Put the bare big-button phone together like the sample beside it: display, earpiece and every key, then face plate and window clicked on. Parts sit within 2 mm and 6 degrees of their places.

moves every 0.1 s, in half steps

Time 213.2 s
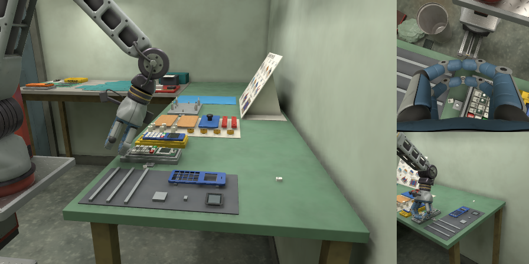C518 R444569423454588489477500597000t518492630i518506630m482510631r482490631e401452430

R509482532503600500500
R513488534501600502500
R516494534500600500500
R517500535500600500500
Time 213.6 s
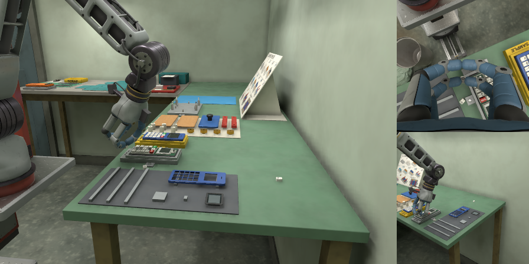C518 R447566431461588526555500583000t518492630i518506630m482510631r482490631e399451425

R520500536502600499500
R522500531502600499500
R522500529502600499500
R520504523500590500500
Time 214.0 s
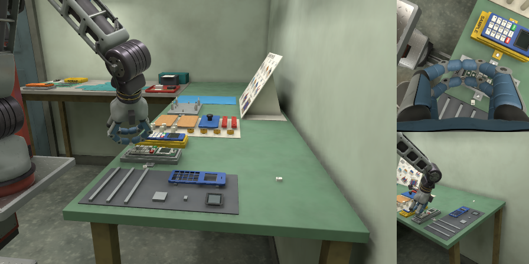C518 R452566439488588546597500526000t518492630i518506630m482510631r482490631e390448424

R514506517500572500500
R509508508502546499500
R503508503502522499500
hold
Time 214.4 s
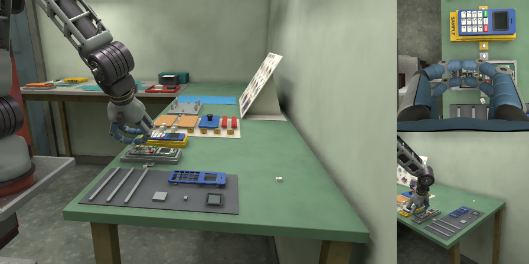C518 R454568441505588547599500489000t518492630i518506630m482510631r482490631e385447425

R500502500
hold
hold
R504504505498498501500
